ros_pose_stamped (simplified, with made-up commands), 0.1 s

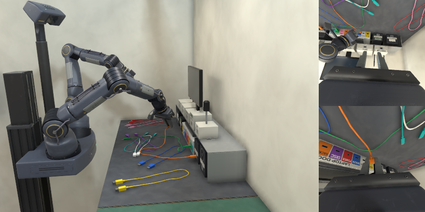R 602 77 82, 37 36 -86, -69 72 0, 15. L 446 179 291, 70 0 -71, 0 100 0, 30. Base. Camera 447 -1373 521, 7 97 -22, 100 -8 -4
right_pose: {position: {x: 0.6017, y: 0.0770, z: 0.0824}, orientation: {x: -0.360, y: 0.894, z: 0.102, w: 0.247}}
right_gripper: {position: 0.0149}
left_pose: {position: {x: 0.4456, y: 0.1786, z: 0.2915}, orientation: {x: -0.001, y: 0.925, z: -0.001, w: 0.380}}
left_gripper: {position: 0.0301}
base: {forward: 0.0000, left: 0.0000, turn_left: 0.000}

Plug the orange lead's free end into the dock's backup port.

right_pose: {position: {x: 0.6100, y: 0.0401, z: 0.0906}, orientation: {x: -0.252, y: 0.929, z: 0.074, w: 0.261}}
right_gripper: {position: 0.0000}
left_pose: {position: {x: 0.4455, y: 0.1784, z: 0.2915}, orientation: {x: -0.001, y: 0.925, z: -0.001, w: 0.380}}
